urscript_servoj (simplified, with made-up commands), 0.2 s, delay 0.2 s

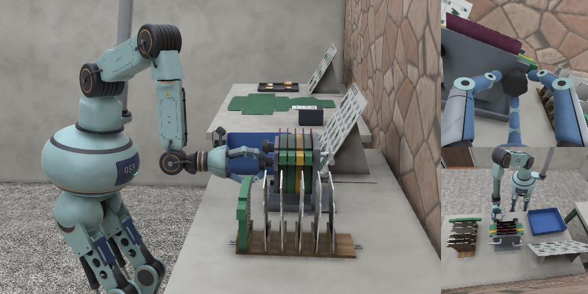R joints 29 54 112 -45 -88 107, 587 -146 939, 96 28 1, 28 -95 -16, 53, tips 0 -34 147, 30 17 147, -29 17 147. Torso joints 280. Base. Camera 1106 -1694 1429, -37 89 -26, 93 38 -1
servoj([0.5047, 0.9474, 1.9465, -0.7831, -1.5314, 1.8688])
rq_move(161)
set_thumb([0.000, -0.034, 0.147])
set_index([0.030, 0.017, 0.147])
set_middle([-0.029, 0.017, 0.147])
set_torso([0.280])
set_base([0.000, 0.000, 0.0000])

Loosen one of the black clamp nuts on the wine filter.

servoj([0.5039, 0.9437, 1.9497, -0.7800, -1.5259, 2.2700])
rq_move(205)
set_thumb([0.000, -0.024, 0.145])
set_index([0.019, 0.011, 0.145])
set_middle([-0.019, 0.012, 0.145])
